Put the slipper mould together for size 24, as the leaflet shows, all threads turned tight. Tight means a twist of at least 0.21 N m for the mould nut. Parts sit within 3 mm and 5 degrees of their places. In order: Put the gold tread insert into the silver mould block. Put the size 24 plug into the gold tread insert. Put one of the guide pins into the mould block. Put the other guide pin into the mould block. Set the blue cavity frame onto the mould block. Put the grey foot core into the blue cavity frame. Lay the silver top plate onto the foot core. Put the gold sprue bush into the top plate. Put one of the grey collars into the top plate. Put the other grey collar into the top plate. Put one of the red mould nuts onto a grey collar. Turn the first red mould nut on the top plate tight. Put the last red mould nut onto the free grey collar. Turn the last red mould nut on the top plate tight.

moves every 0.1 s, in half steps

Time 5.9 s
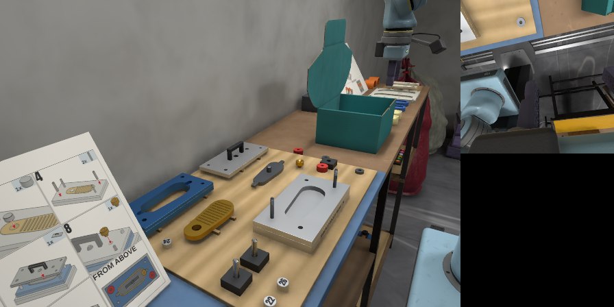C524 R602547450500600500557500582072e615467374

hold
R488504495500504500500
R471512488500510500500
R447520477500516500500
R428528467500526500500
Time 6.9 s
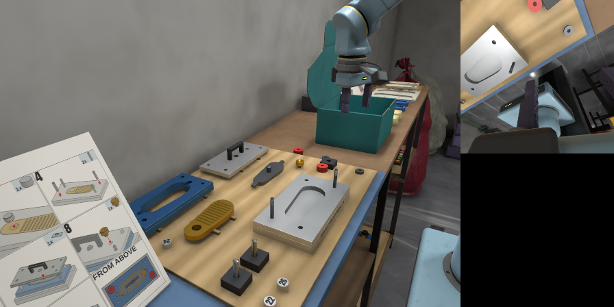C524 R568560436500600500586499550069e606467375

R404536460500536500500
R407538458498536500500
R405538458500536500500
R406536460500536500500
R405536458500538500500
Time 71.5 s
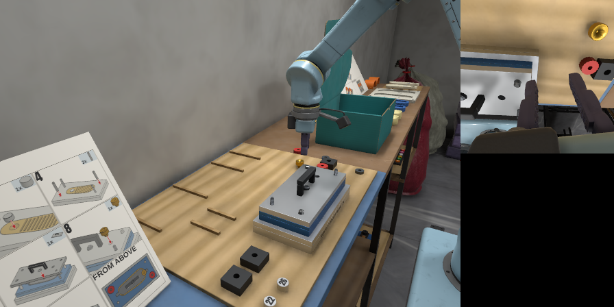C524 R546586436500600500522500598036e593479399

R516526561500396500500e532536564
R514526561500398500500e534542566
R514526561500398502500
R514526559500400502500
R512524555500416500500
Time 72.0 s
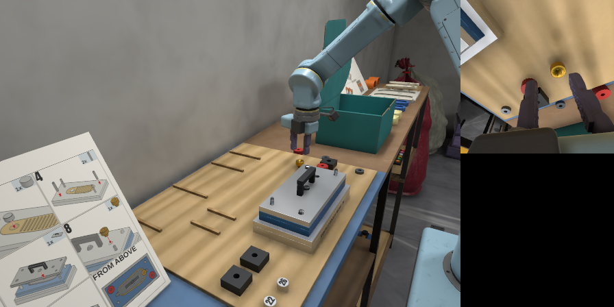C524 R550593453500600499434500576036e602490415

R511518545502436500500
R506510528502460500500
R503504510500484500500
hold
hold
R500502500
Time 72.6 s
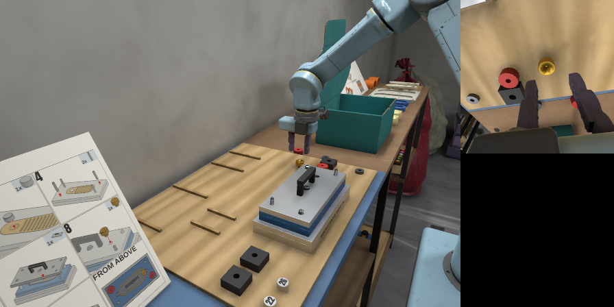C524 R551595458500600500418500557036e605495420

R500510500
R500522500
R500530500
R500532500
R500530500
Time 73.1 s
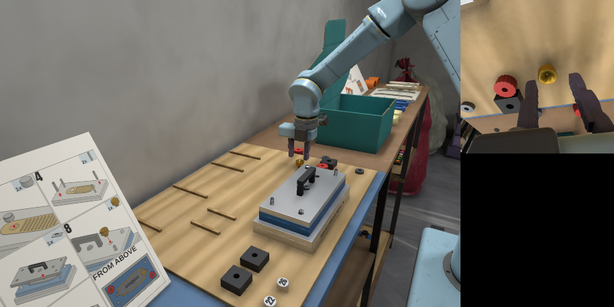C524 R551601458500600500418500558036e603497423

R500524500500500500490
R498512502
R496502502
R496500502
hold
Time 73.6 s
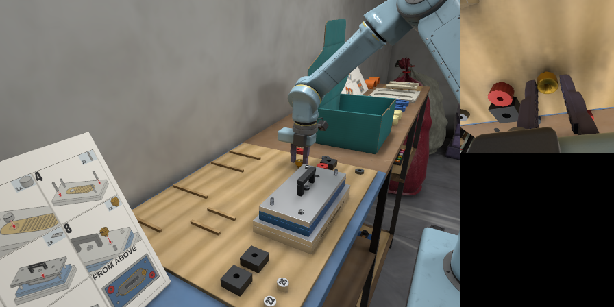C524 R551604458500600500418500558026e602499424

hold
R500500500500500502489
hold
R500500500500500500500
hold
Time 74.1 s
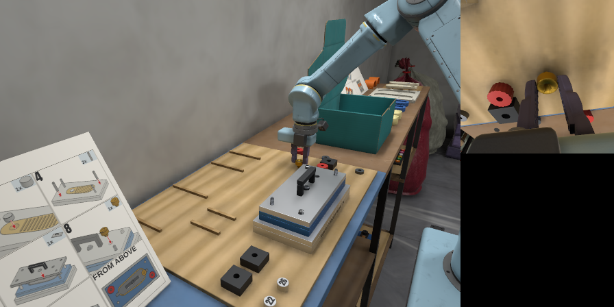C524 R551604458500600500418500558023e603499424

R500498500
R500486500
R500472496
R501464480
R501460460
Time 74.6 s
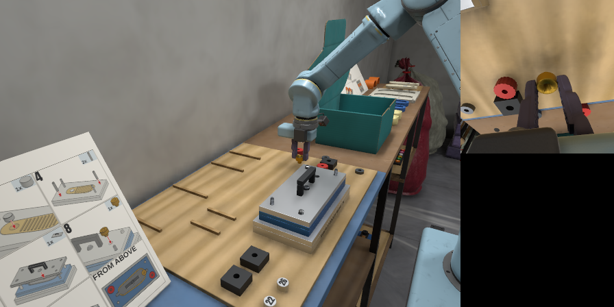C524 R551599456500600500418500558023e604496422

R502454440
R503448424
R503448418e514448439
R501448416e512450437
R504458412e508454434
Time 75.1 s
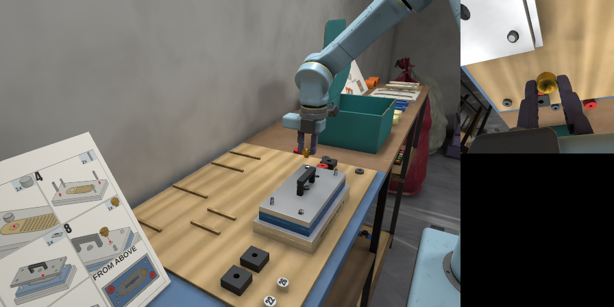C524 R551587439500600500418499557023e606482406

R504470408e502458436
R504488412e495468446
R501500422e491476457
R500512442e490488475
R500516464e490498493
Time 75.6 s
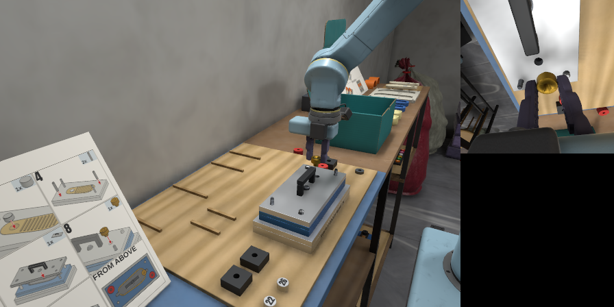C524 R551583415500600500418500558023e605474393

R501512484
hold
hold
hold
R500502502
R500506502
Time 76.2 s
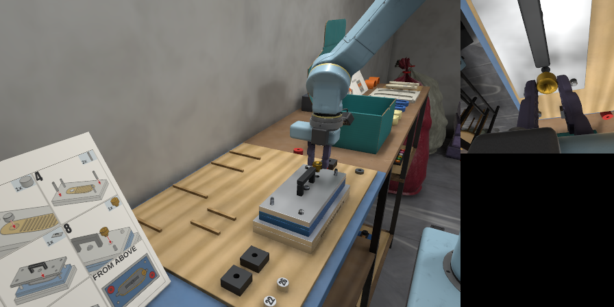C524 R551585413500600500418500558023e604474393

R500508502
R500508500
R500508500
R500510502
R500508502
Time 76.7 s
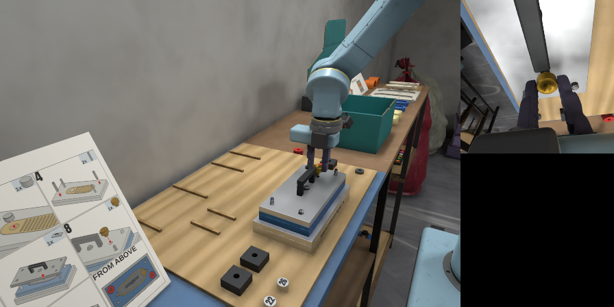C524 R551587413500600500418500558023e603475395

R500506502
R500504500
R500504500
R500506500
R500510500
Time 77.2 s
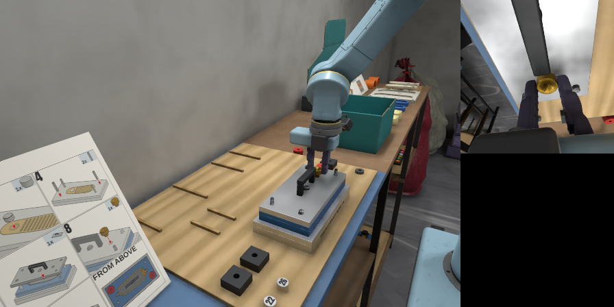C524 R551588414500600500418500558023e602476396

R500512502
R500510502
R500508502
hold
hold
R500500500
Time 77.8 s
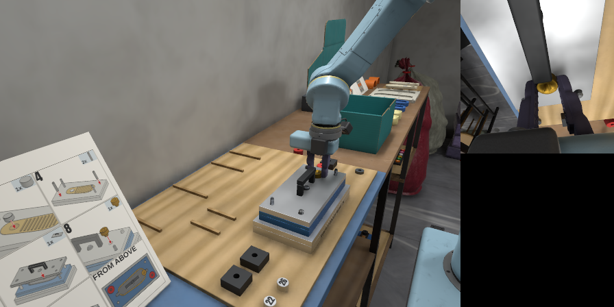C524 R551591414500600500418500557023e601477398

R500500500500500500490
hold
hold
R500500500500500500512
hold
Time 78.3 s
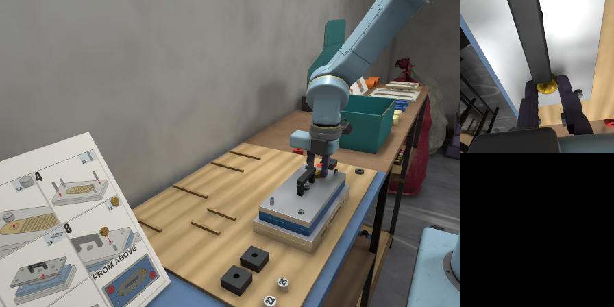C524 R551591414500600500418500558025e601477397

hold
hold
hold
R502498500
R502494498
R502488498
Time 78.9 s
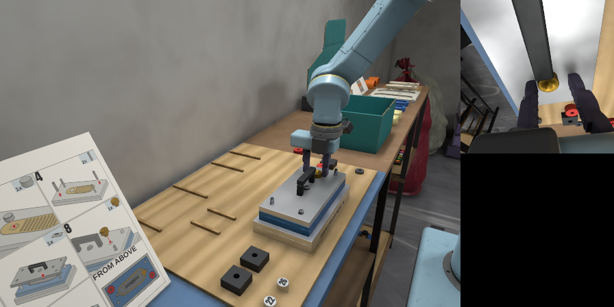C524 R552590413500600500418500558035e602476397

R506480502
R513466511
R531464524
R555484546
R574508563
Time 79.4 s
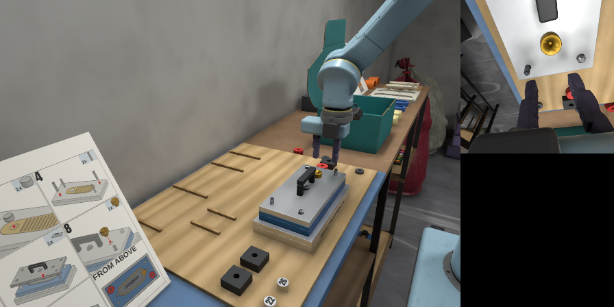C524 R561584421500600500418500557035e609474392

R580528567
R578536565
R578540565
R576540563
R572538561
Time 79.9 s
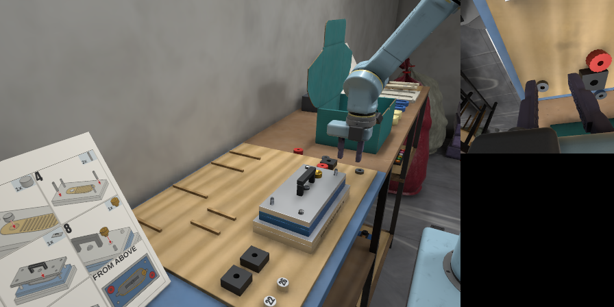C524 R582594438500600499418500558035e621480402

R563534552
R548524539
R530516526e521516515
Re511508509
R504502502
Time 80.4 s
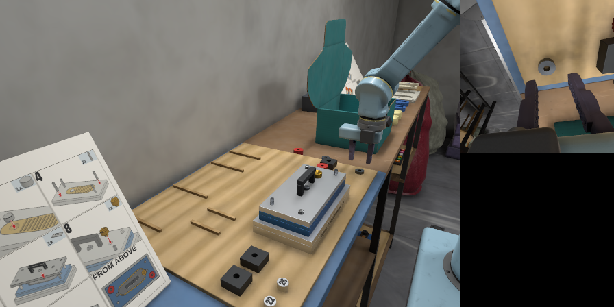C524 R592599445500600500418500557035e628485407

hold
hold
R498516500
R498534498
R498540500
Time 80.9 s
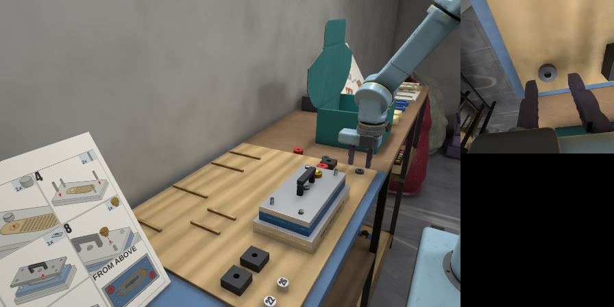C524 R591602445500600500418500558035e627486410

R500534500502500500491
R498520502
R496506502
hold
hold
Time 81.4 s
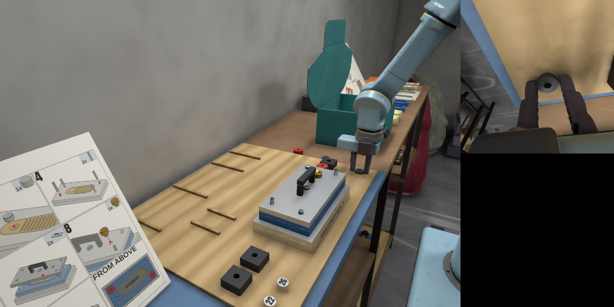C524 R591607445500600500418500558026e625489413

R500500500500500500489
hold
hold
hold
R500498500
R500490500
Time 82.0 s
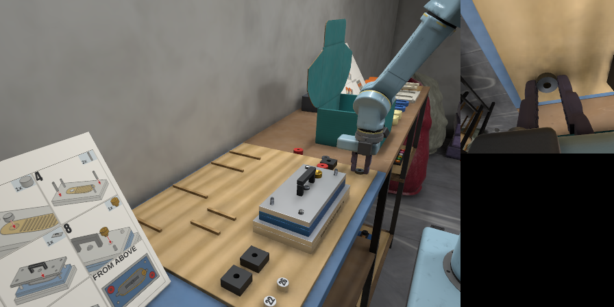C524 R591607445500600500418500557023e625489413

R496480498
R483470481
R466462462
R449452445
R440448432
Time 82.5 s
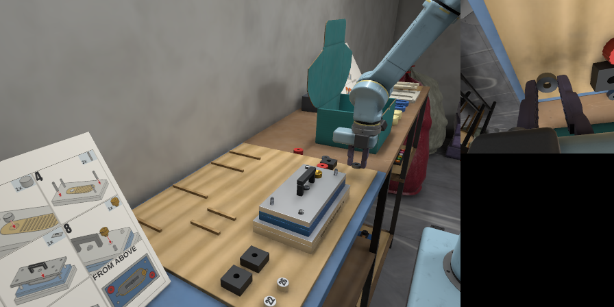C524 R584598438500600501418499558023e622482405

R437446426
R437446426
R438450430e473470446
R442460434e477478454
R453474449
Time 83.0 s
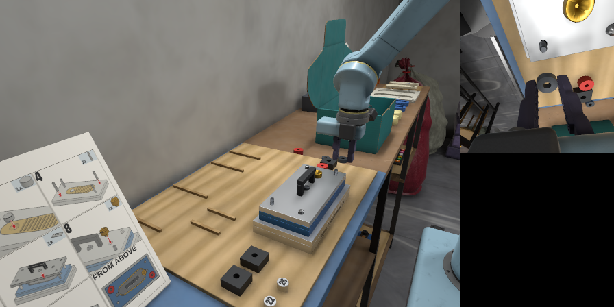C524 R569585421500600501418499558023e613472389

R466484462
R483494481498500500500
hold
hold
hold
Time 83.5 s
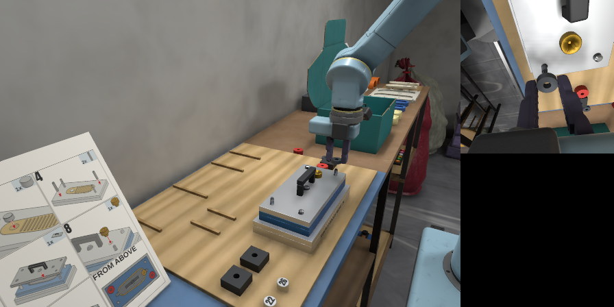C524 R562582414500600500418500558023e611471387

hold
R500504500
R500508500
R500508500
R500508500
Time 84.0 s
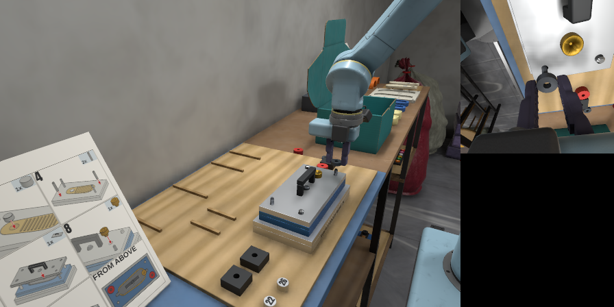C524 R562584414500600500418500558023e610472388

R502510500
R502510502
R500508502
R500508500
R500508500
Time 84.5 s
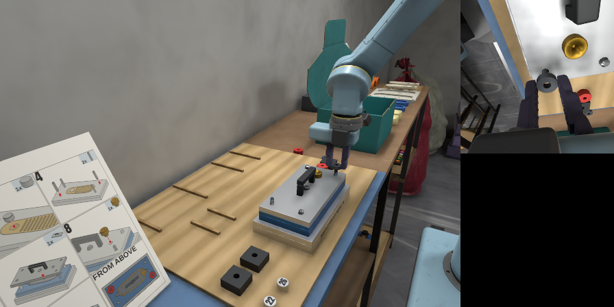C524 R563586414500600500418500558023e610473390

R500506500
R500506500
hold
R500506500
R500510500
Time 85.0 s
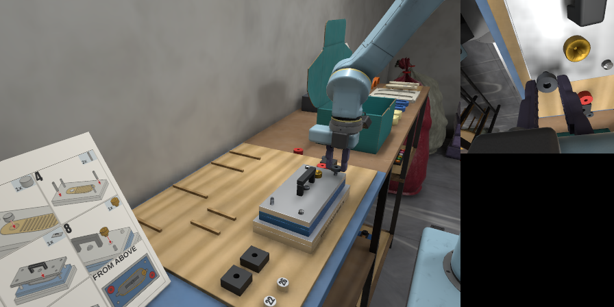C524 R563588414500600500418500558023e609473391

R500512500
R500512500
R500512500
R500510500
hold
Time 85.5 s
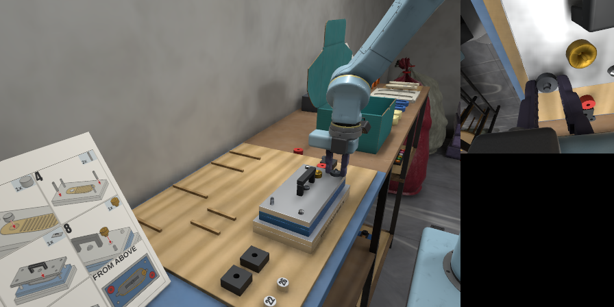C524 R563591414500600500418500557023e608475394

hold
R500502500500500500511
hold
hold
hold
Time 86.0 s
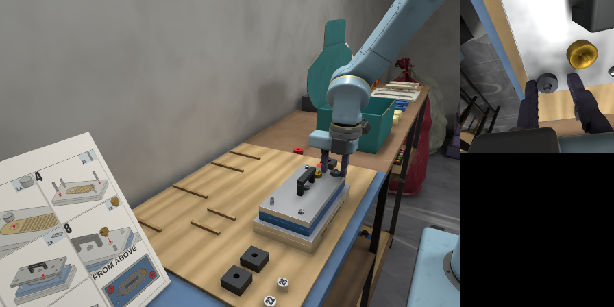C524 R563591414500600500418500557034e607475394

hold
R502496498
R504494498
R504492498
R502486500500504500500
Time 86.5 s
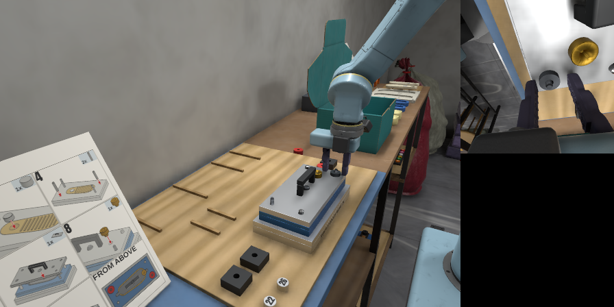C524 R563590414500600500418500558034e608474393

R500468506500524500500
R501456518498548502500
R503472548498572504500
R505498578498592504500
R504516590496600506500
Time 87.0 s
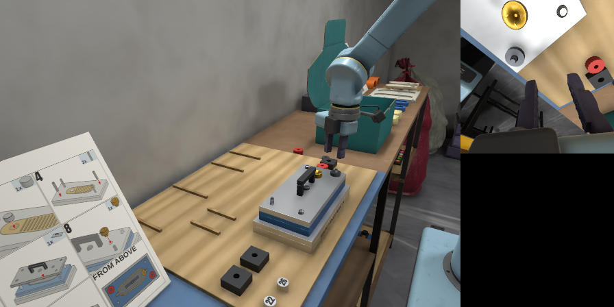C524 R564584427497600499467500594034e609473390

R504522592498604506500
R506524591502602506500
R504524590502602506500e483526543
R506524593504602506500e479528543
R508526593504602504500
